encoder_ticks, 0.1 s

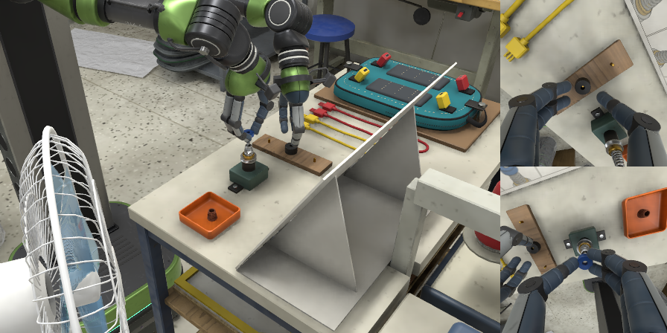R joints -26 40 45 37 -67 111, 636 118 119, 0 0 -100, -7 -100 0, 11, tips 0 -15 145, 12 13 146, -12 13 146. L joints 7 20 69 30 -60 129, 643 238 62, 0 0 -100, 81 -59 0, 35, tips 0 27 145, 12 -25 147, -12 -25 147. Torso joints 790. Base. Camera 1241 -461 647, -58 56 -59, 70 72 -1
1752,2506,2560,2471,1283,3306,11,0,-15,145,12,13,146,-12,13,146,2123,2276,2830,2388,1361,3517,35,0,27,145,12,-25,147,-12,-25,147,790,0,0,2048

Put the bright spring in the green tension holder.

1752,2510,2540,2475,1295,3295,0,0,-6,142,12,3,142,-12,6,144,2122,2278,2811,2392,1376,3508,29,0,23,145,12,-22,146,-12,-22,146,790,0,0,2048
